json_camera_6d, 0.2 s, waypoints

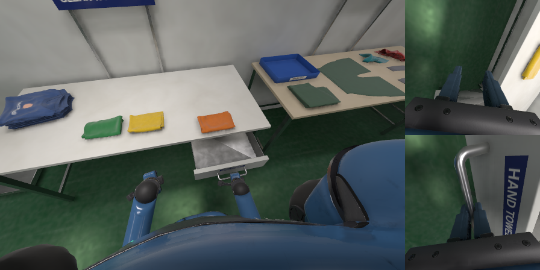R 189 260 886, 4 1 100, -17 -98 1, 12. L -235 216 712, -19 8 98, -31 -95 2, 40. Base. Head -12 55. Camera 1597, 0 -57 -82
{"right": {"position": [0.189, 0.260, 0.886], "rotation": [-0.984, 0.175, 0.042, -0.174, -0.985, 0.014], "gripper": 0.012}, "left": {"position": [-0.235, 0.216, 0.712], "rotation": [-0.933, 0.297, -0.202, -0.307, -0.951, 0.020], "gripper": 0.040}, "base": [0.000, 0.000, 0.000], "head": [-0.211, 0.961]}

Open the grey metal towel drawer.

{"right": {"position": [0.192, 0.264, 0.886], "rotation": [-0.983, 0.173, 0.053, -0.172, -0.985, 0.025], "gripper": 0.008}, "left": {"position": [-0.234, 0.216, 0.712], "rotation": [-0.933, 0.296, -0.203, -0.307, -0.952, 0.020], "gripper": 0.040}, "base": [0.000, 0.000, 0.000], "head": [-0.211, 0.960]}
